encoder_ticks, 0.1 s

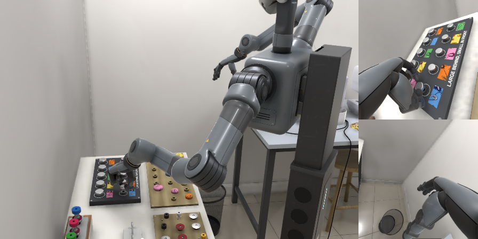R joints 18 140 -52 123 -34 14 156, 444 -413 306, 0 0 -100, 100 0 0, 96, tips 17 -13 122, 29 106 123, 6 107 125, -18 107 121. L joints -5 56 -30 111 15 -49 53, 498 325 41, 0 0 -100, -100 -8 0, 8, tips 17 -29 108, 25 -62 109, 6 -45 64, -14 -43 57. Torso joints 689. Base. Camera -337 1243 818, 50 -78 -37, -84 -54 2
2258,3638,1456,3442,1663,2207,3820,96,17,-13,122,29,106,123,6,107,125,-18,107,121,1995,2691,1708,3313,2221,1493,2648,8,17,-29,108,25,-62,109,6,-45,64,-14,-43,57,689,0,0,2048

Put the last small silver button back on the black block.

2258,3638,1456,3442,1663,2207,3819,96,17,-13,122,29,106,124,6,107,125,-18,107,121,1995,2678,1701,3294,2208,1505,2647,0,19,-41,102,24,-51,104,6,-45,64,-13,-43,57,689,0,0,2048
